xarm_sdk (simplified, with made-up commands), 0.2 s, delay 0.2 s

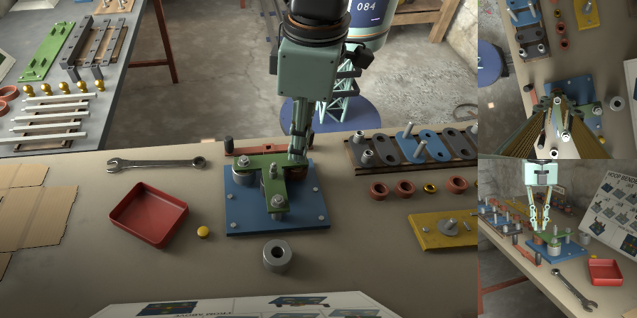R 759 -349 98, 0 0 -100, 94 -34 0, 18. Camera 1179 -469 562, -65 0 -76, 6 100 -5
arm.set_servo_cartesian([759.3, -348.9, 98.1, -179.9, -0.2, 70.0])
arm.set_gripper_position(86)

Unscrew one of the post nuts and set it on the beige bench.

arm.set_servo_cartesian([759.5, -350.3, 98.2, -180.3, 0.0, 108.3])
arm.set_gripper_position(1)
